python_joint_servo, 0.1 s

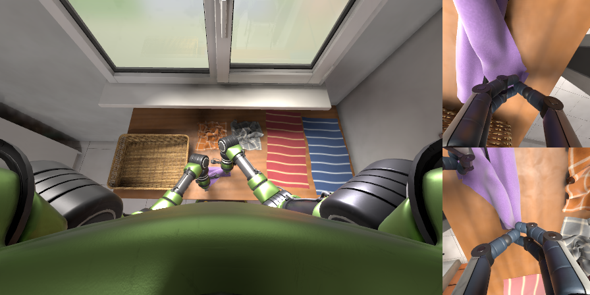R joints -32 -3 85 20 -110 37, 327 -31 97, 9 -1 -100, 100 -4 9, 0, tips 0 -2 144, 12 6 146, -12 0 145. L joints -27 -13 83 24 -102 37, 243 91 39, 0 0 -100, -98 -21 0, 0, tips 0 4 144, 12 -4 146, -12 -4 146. Torso joints 798. Base. Head 0 69. Camera 88 0 1027, 36 0 -93, 0 -100 0
right.servo_j([-0.566, -0.054, 1.479, 0.352, -1.924, 0.645])
right.gripper.move(0.000)
right.move_thumb(0.000, -0.002, 0.144)
right.move_index(0.012, 0.006, 0.146)
right.move_middle(-0.012, 0.000, 0.145)
left.servo_j([-0.464, -0.232, 1.450, 0.420, -1.780, 0.642])
left.gripper.move(0.000)
left.move_thumb(0.000, 0.004, 0.144)
left.move_index(0.012, -0.004, 0.146)
left.move_middle(-0.012, -0.004, 0.146)
torso.move(0.798)
base.move(0.000, 0.000, 0.000)
head.move(-0.001, 1.200)

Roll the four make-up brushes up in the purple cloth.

right.move_thumb(0.000, 0.016, 0.134)
right.move_index(0.012, -0.011, 0.138)
right.move_middle(-0.012, -0.013, 0.138)
left.servo_j([-0.476, -0.236, 1.458, 0.437, -1.773, 0.670])
left.gripper.move(0.024)
left.move_thumb(0.000, 0.025, 0.146)
left.move_index(0.012, -0.023, 0.147)
left.move_middle(-0.012, -0.022, 0.147)
